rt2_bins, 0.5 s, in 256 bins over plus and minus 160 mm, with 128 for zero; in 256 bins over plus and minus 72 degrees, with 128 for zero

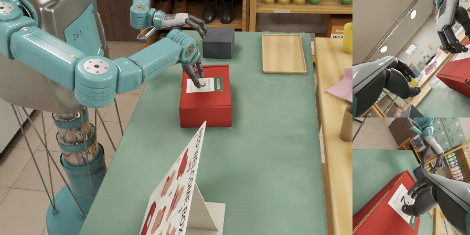R 477 27 956, 26 10 -96, -21 98 5, 31, tips 15 24 124, 21 70 125, 4 70 125. L 440 212 999, 72 5 -70, -70 11 -71, 26, tips 15 -26 124, 21 -68 125, 4 -68 125. Base. Camera 752 -1055 1690, -25 75 -62, 96 26 -7

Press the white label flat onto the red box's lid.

0 115 126 119 128 128 128 171 128 128 128 128 128 128 128 128 128 128 128 128 128 128 128 184 128 128 128 128 128 128 128 128 128 128 128 128
